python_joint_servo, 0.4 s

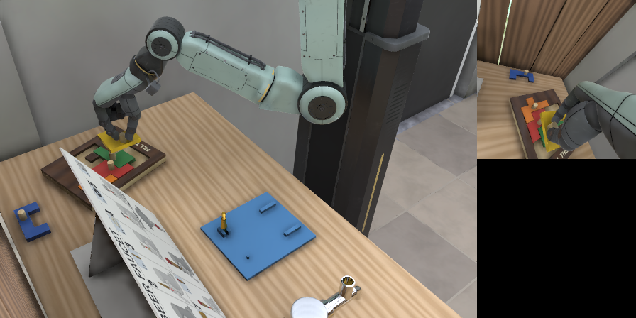R joints 43 -15 130 2 -78 -2, 374 -238 891, 0 1 -100, 76 -65 -1, 2, tips 20 40 148, 21 69 150, 8 54 76, -14 51 67. Torso joints 702. Base. Camera 672 623 1554, -45 -61 -65, -81 59 1
arm.servo_j([0.747, -0.260, 2.263, 0.028, -1.368, -0.035])
arm.gripper.move(0.002)
arm.move_thumb(0.020, 0.040, 0.148)
arm.move_index(0.021, 0.069, 0.150)
arm.move_middle(0.008, 0.054, 0.076)
arm.move_ring(-0.014, 0.051, 0.067)
torso.move(0.702)
base.move(0.000, 0.000, 0.000)

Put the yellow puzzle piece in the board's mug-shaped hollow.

arm.servo_j([0.554, -0.133, 2.131, -0.372, -1.466, 0.582])
arm.gripper.move(0.000)
arm.move_thumb(0.021, 0.049, 0.146)
arm.move_index(0.023, 0.061, 0.148)
